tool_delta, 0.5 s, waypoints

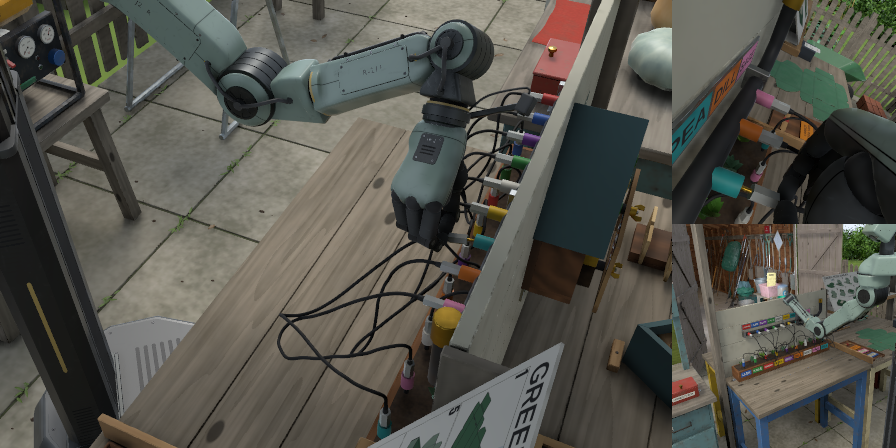R 149 704 732, 15 99 -9, -56 1 -83, 0, tips 20 44 129, 25 62 131, 8 52 84, -14 49 75. Base. Camera 980, 0 68 74, 100 0 0

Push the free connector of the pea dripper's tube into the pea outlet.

R509495494500500500501t503508497i501493496m500500500r500500499
